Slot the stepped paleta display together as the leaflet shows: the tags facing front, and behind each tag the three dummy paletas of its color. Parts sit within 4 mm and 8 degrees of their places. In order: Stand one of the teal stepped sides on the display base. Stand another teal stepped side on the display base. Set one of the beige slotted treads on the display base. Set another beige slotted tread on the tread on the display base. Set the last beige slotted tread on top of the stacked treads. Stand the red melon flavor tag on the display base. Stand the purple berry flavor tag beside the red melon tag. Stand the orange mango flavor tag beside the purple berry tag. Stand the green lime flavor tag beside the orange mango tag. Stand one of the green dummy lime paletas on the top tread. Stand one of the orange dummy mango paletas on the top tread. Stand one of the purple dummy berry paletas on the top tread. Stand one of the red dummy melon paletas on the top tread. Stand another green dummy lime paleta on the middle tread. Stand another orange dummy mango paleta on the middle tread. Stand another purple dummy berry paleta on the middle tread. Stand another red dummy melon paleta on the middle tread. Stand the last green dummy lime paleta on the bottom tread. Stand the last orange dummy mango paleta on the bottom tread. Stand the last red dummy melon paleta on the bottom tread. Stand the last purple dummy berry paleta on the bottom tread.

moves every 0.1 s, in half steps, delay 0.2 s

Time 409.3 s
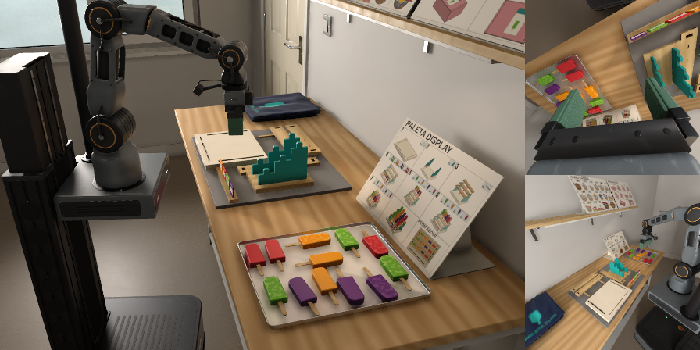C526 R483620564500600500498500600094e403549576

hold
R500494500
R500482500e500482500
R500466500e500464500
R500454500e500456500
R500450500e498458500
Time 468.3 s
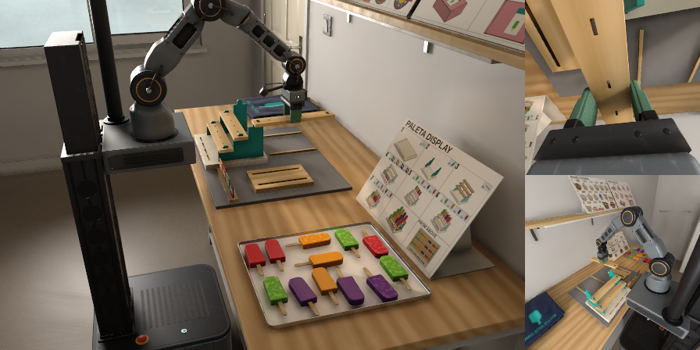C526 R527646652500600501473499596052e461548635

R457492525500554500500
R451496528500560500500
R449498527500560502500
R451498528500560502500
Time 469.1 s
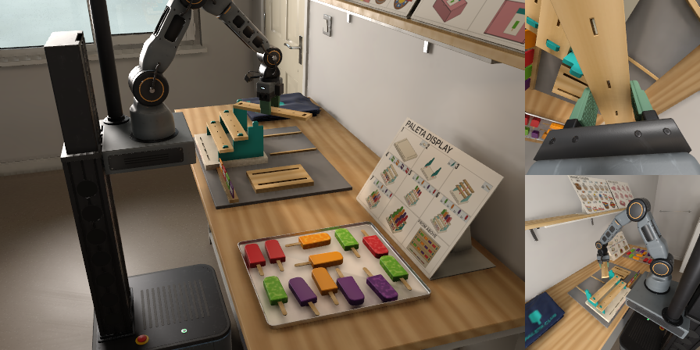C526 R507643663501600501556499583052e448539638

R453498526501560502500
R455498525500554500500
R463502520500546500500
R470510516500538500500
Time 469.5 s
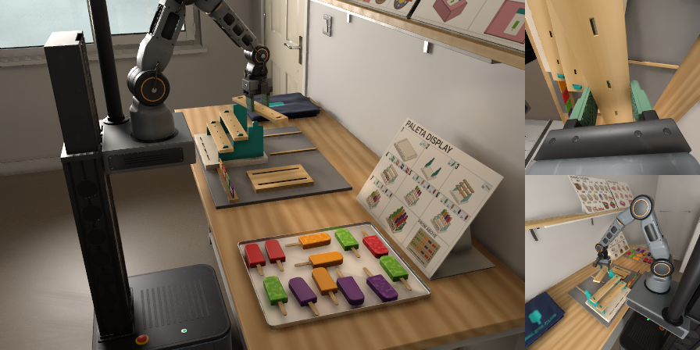C526 R496643669501600501587499549052e442537639

R481518512500524500500
R488522507500514500500
R493514503
R498504500
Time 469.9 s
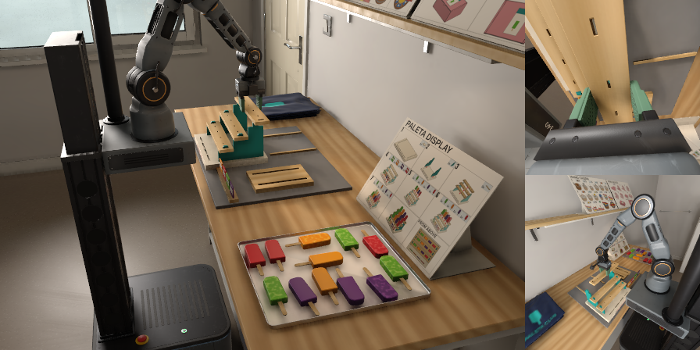C526 R490646672501600500596499527052e439536640

hold
hold
R502502499
R502506499
R502506500
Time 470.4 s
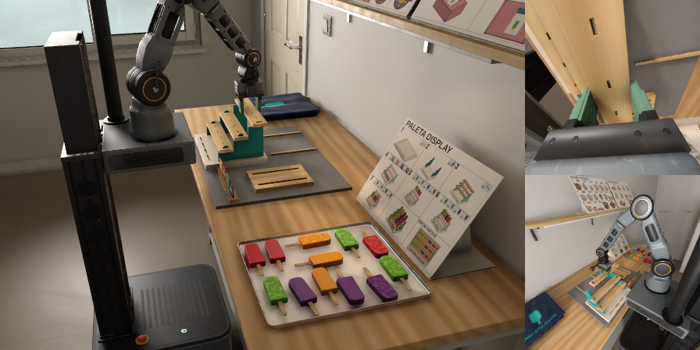C526 R490647672501600500597499526052e440537641

R500506500
R500506500
R500504500
R500504500
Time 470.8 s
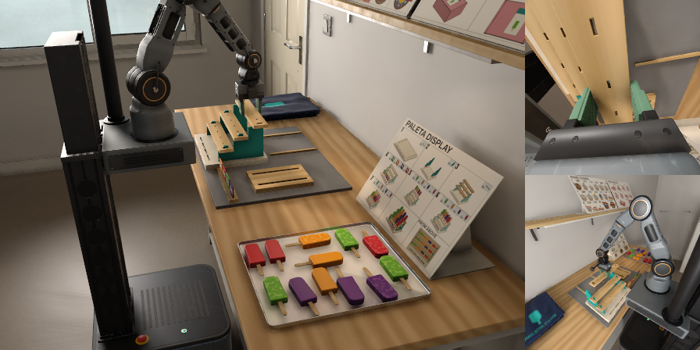C526 R490648672501600500597499526052e441537641

R500508500
R500510500
R500498500
hold
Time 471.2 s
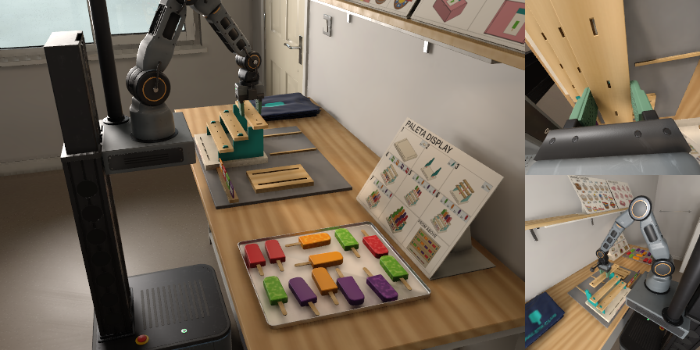C526 R490649672501600499597499526052e442537642

hold
hold
hold
hold
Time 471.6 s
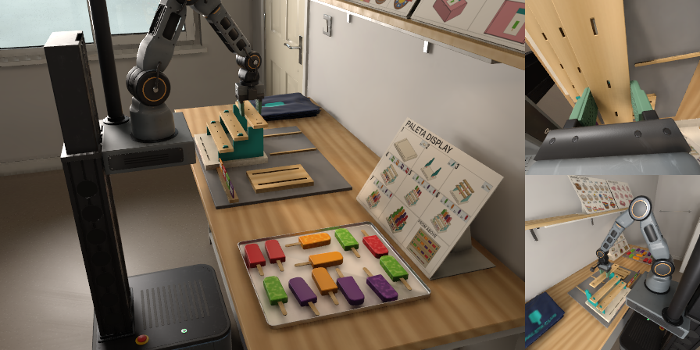C526 R490649672501600500597499526052e441537642

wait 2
R500500498
R501500496
R501500496
R500500498
hold
R500500502
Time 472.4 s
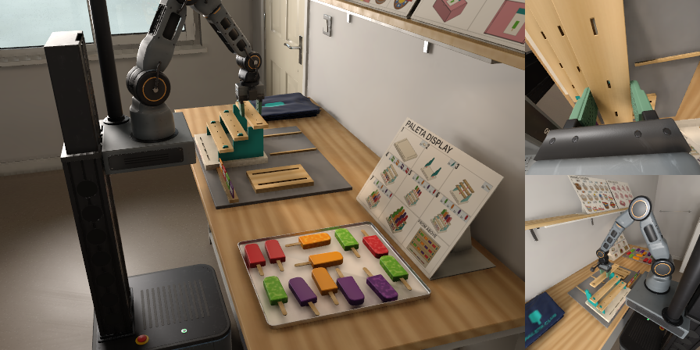C526 R490649672501600500597499526052e442537642

R499500504
R499500506
R499498506
R499498504
R500500502
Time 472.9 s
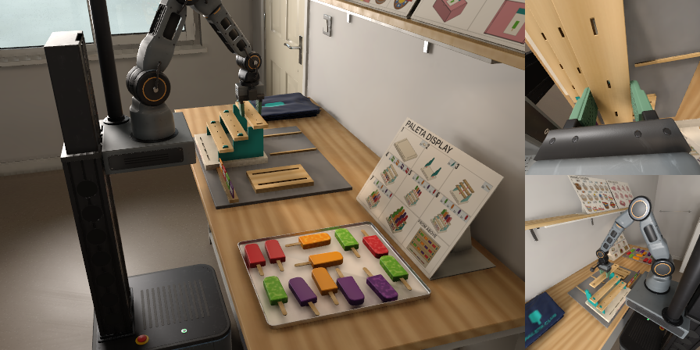C526 R490650672501600500597499526052e442538642

hold
hold
R501500496
R501500494
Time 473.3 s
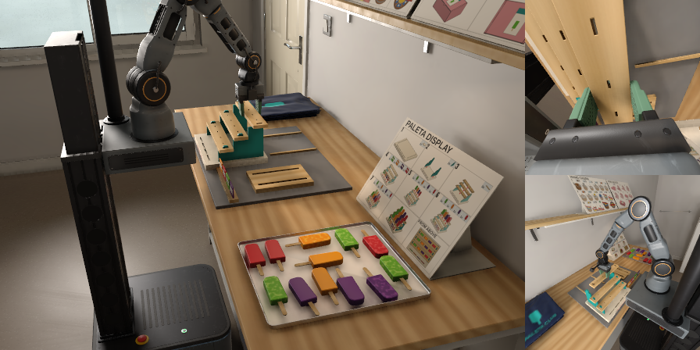C526 R490650673501600500597499526052e442538642

hold
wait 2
R500502500
R498504500
R498508500
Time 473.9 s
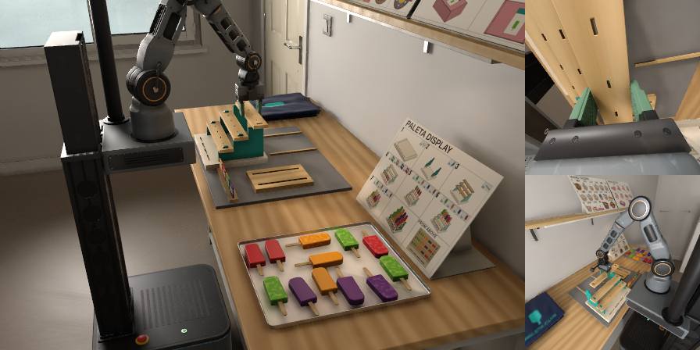C526 R490650672501600500597499526052e442538642

R498510500
R500512500
R500512500
R500512500
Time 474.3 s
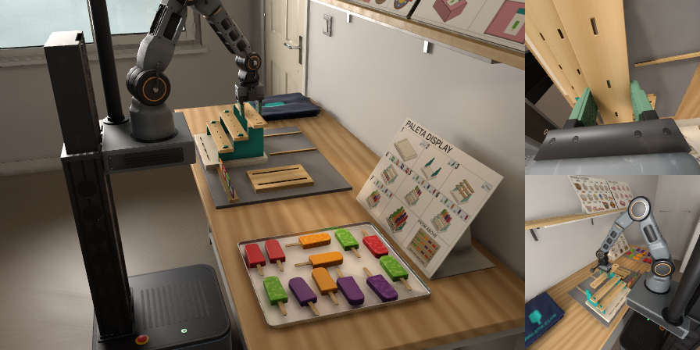C526 R490650672501600499597499526052e442538643

R500512500
R498512500
R498512500
R498510501
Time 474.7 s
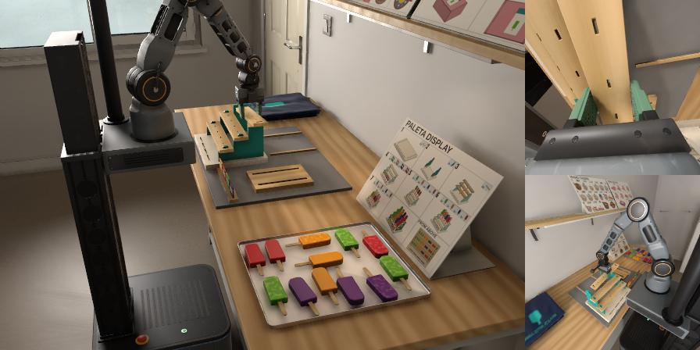C526 R490652672501600499597499526052e443539643

hold
R500504500
hold
hold
